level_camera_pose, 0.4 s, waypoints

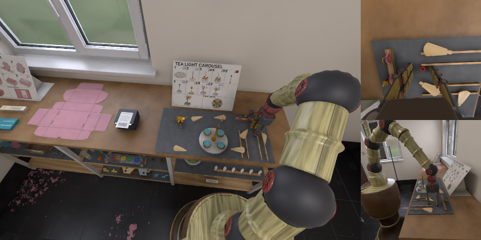R 456 837 504, 0 100 0, -10 0 -99, 52. Base. Camera 866, 0 82 57, 100 0 0
R614709376500600500490500401052 B500500500

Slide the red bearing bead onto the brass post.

R614710376500600500490500401040
